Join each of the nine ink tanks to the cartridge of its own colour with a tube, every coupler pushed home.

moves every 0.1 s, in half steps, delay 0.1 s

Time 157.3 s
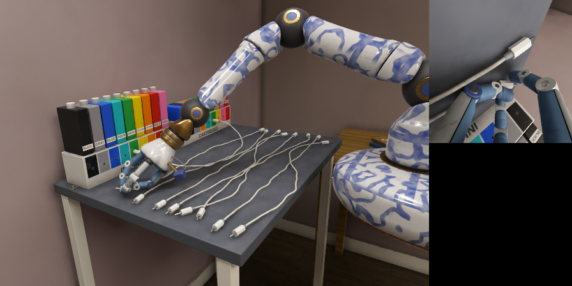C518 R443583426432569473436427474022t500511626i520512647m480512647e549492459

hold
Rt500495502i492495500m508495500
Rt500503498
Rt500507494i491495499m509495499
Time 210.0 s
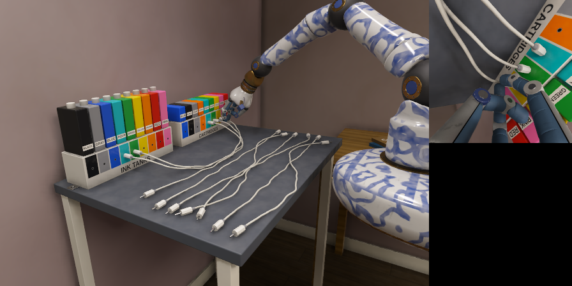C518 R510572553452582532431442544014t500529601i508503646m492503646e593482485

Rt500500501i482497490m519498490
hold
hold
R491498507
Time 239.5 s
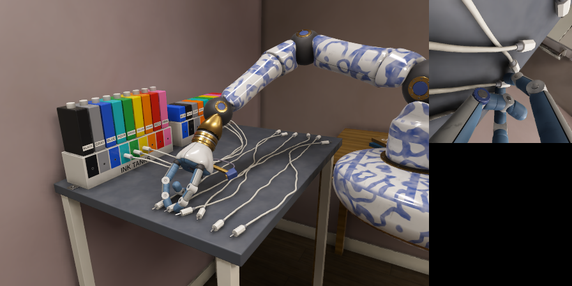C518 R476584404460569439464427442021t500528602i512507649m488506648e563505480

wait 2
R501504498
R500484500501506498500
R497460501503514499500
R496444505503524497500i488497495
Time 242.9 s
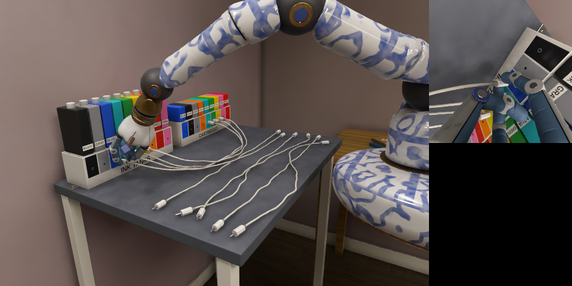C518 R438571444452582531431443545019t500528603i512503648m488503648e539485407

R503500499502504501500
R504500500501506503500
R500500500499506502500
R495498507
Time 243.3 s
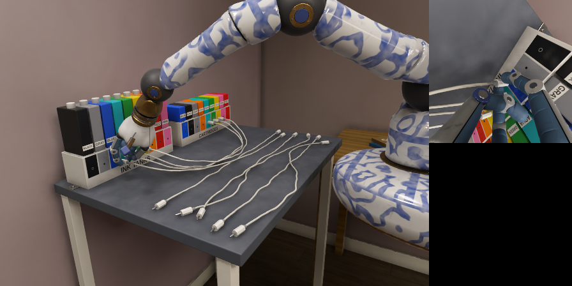C518 R438571444452581533433442546019t500528602i512503648m488503648e539485406

R491500507
R491500507
R489498506
R489500506
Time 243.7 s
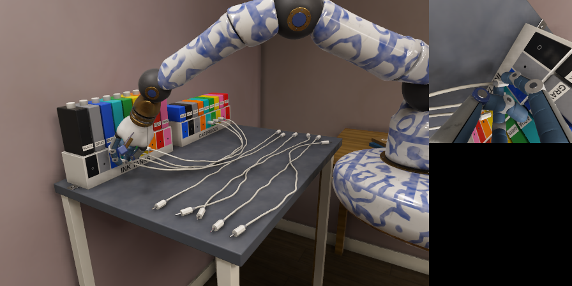C518 R436571445453581533434442547019t500528602i512503648m488503648e538487407

hold
hold
hold
hold
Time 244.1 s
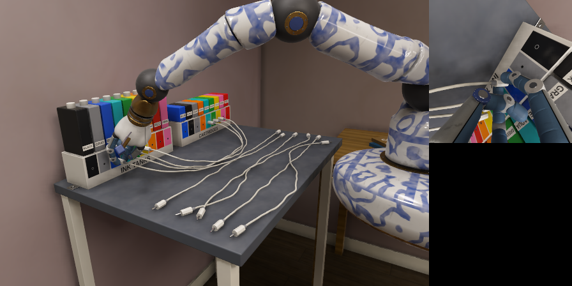C518 R435571446452581533433442547019t500528603i512502648m488502648e538488408

R496500505
R493498506
R491500507
R491500505
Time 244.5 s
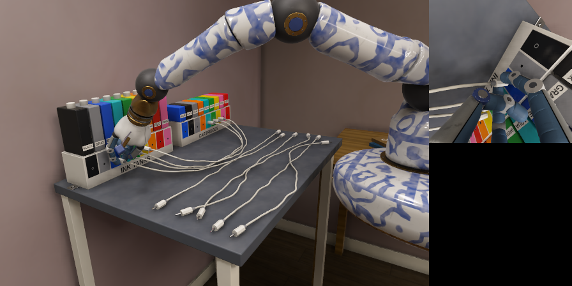C518 R434571446453582533433442547018t500528602i512500647m488502648e537489408

R494500504
hold
hold
hold
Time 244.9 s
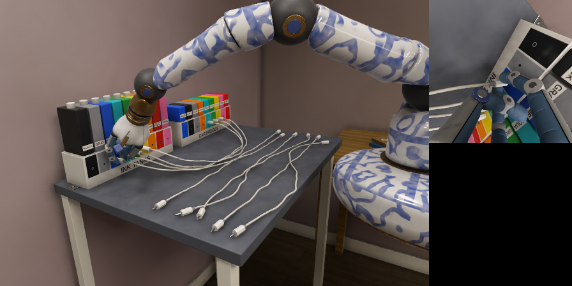C518 R434571447453581533433442547018t500528603i511500647m488501648e537490409

hold
Rt500500497i507504500m493504500
hold
Ri507504499m493504499
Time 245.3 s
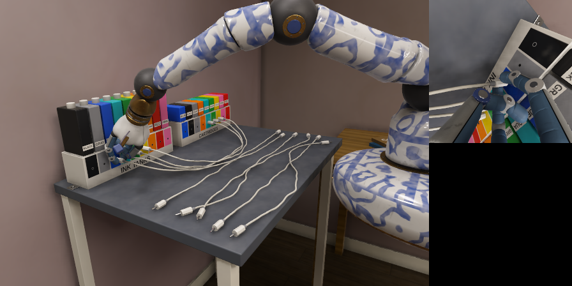C518 R434571447452581533434442547021t500528601i514502646m486503648e537490409

Rt500500501i507506500m493506500
Ri504506500m497505499
Ri502506501m499504500
R500500500t500500502m500504500
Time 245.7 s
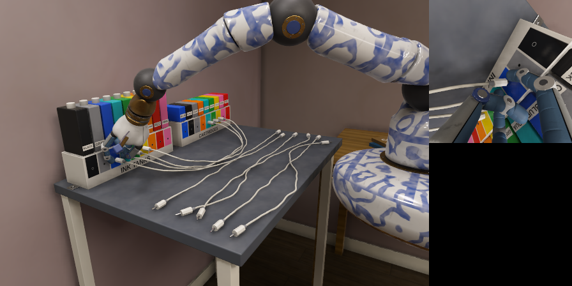C518 R433571447452581533434442547033t500528601i521509646m479509647e537490409

Ri499501500m501502500
Ri499501500
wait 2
Ri499501500
R503500499500498500500i499502500
R521504487501496498500
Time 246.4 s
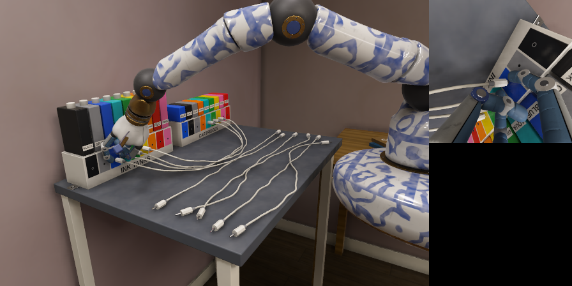C518 R434571447452581533433442547033t500528603i519511647m480511647e537490409

R538506477501494498500i500501500
R530502480500494500500i501500500
Ri501499500
hold
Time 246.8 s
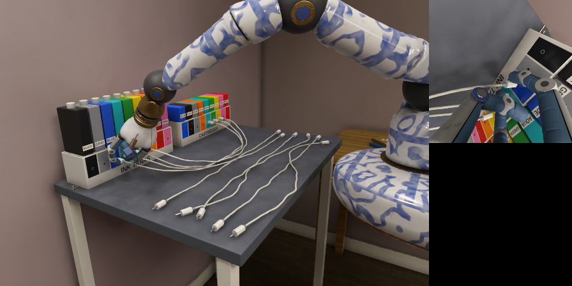C518 R439572443451582532431442544033t500528603i520512647m480511647e540484406

hold
Ri492495500m508495500
hold
Ri491495499m509495499
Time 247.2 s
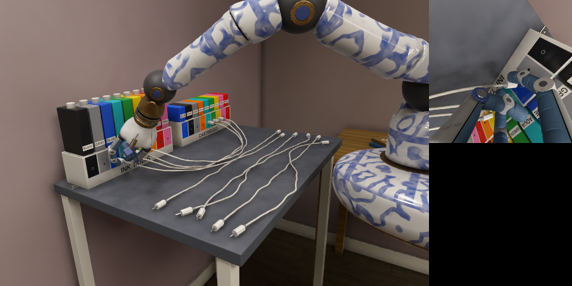C518 R439572443452582531431442544025t500528603i515508647m485508647e540485406

Ri489494497m511494497
hold
Rm507496497
Ri490495496m511495495
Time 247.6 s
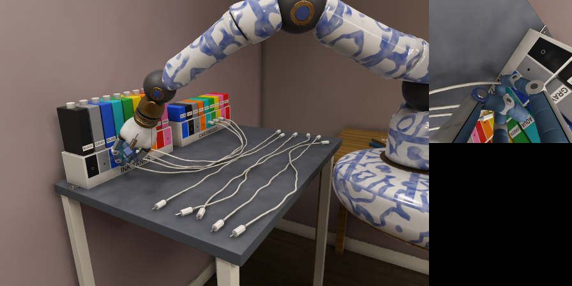C518 R439572443452582532431442544015t500528603i508504646m491504646e540485406

Ri487494494m514494493
Rt500500499i486495493m515495492
Ri483495490m517495490
Ri482496490m518496490
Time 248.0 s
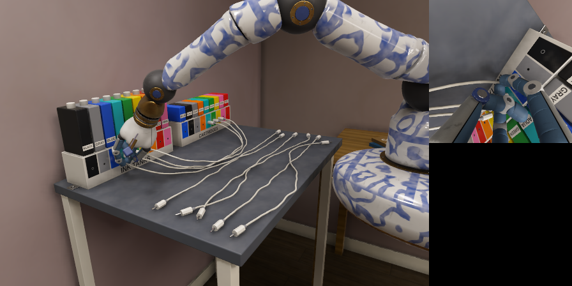C518 R439572443451582532431442544013t500528602i507502646m492503646e540485406

Rt500500501i482497490m518497490
hold
hold
R491498505
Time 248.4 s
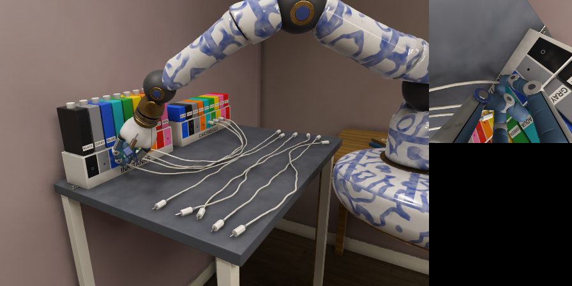C518 R439572443451582532431442544013t500528603i507503646m492503646e540485406

R479494513
R473494517
R472494521t500500498i496505499m506505499
R469494522t500500499i494512499m508510499
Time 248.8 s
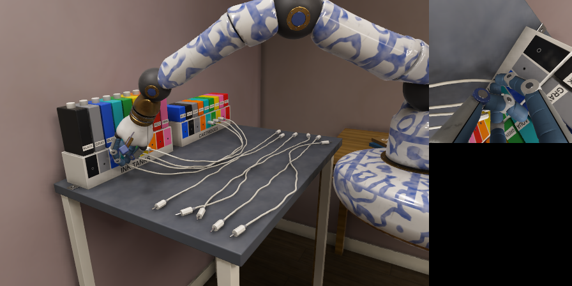C518 R436571445452582531431443544015t500528603i507494643m492494643e538487408

R469496522i496513501m507511500
R474498522t500500501i499514503m505512502
R475502518i502516506m502514505
R481506514i502516507m500515506
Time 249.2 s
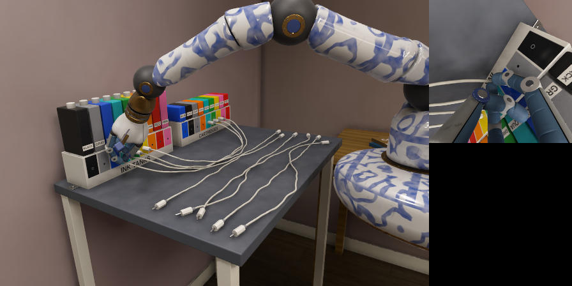C518 R433570446453583531430444544021t500528602i508489640m492488641e537490411

R484508513
R496508505
R510508496
R522508489
